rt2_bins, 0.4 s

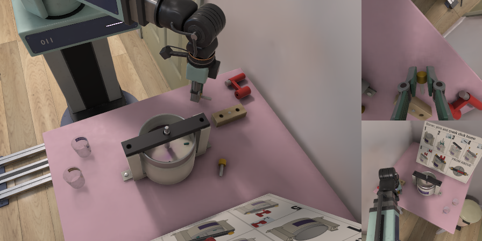R 464 270 861, 1 -1 -100, -73 68 -2, 17. Camera 892 12 1479, -49 24 -84, 41 91 3

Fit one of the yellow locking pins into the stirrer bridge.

0 134 124 148 99 102 173 255
